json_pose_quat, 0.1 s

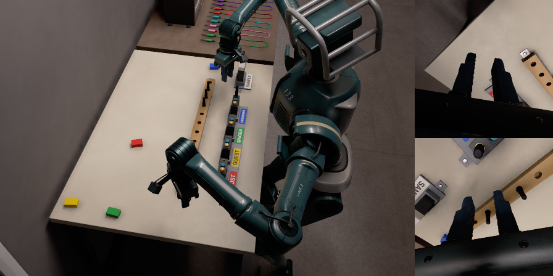R 343 -195 1021, -1 0 -100, 49 87 -1, 26. L 382 409 1056, 1 0 -100, 58 -82 1, 23. Base. Camera 217 989 1995, 11 -65 -75, -98 -18 1
{"right": {"position": [0.343, -0.195, 1.021], "rotation": [0.005, -0.251, -0.968, 0.002], "gripper": 0.026}, "left": {"position": [0.382, 0.409, 1.056], "rotation": [0.003, 0.953, 0.303, 0.007], "gripper": 0.023}, "base": [0.000, 0.000, 0.000]}

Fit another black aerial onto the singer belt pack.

{"right": {"position": [0.366, -0.211, 1.004], "rotation": [0.005, -0.005, -1.000, 0.003]}, "left": {"position": [0.382, 0.409, 1.055]}}
